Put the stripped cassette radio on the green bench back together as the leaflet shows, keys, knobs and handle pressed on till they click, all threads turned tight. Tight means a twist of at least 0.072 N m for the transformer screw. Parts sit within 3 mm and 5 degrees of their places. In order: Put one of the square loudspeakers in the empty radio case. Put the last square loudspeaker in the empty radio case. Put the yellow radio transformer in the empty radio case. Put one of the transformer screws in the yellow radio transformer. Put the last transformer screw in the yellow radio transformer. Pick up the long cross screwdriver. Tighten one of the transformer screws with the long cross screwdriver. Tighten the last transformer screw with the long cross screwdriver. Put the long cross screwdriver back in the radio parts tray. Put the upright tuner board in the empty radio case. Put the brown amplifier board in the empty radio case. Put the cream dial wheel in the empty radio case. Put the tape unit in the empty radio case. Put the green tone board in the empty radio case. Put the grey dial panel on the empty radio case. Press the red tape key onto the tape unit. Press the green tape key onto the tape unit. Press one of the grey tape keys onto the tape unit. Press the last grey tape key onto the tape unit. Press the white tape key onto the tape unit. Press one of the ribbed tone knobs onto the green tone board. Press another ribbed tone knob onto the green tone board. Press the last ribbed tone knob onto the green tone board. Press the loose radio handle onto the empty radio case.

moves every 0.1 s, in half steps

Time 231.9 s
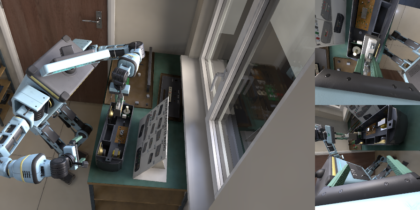C548 R445813440527552581517580442108e355797404 L482818526500600501400500508017e503777602

L464520387499502499500
L465524389
L471526407
L476526428
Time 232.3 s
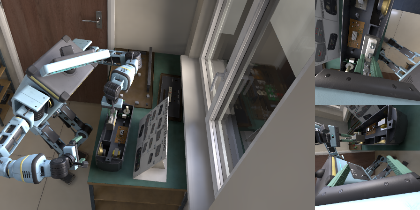C548 R445813440527552581517580443108e355797404 L474824504500600500400500509017e499778578

L486534450
L492544466
L496544483
L498536493
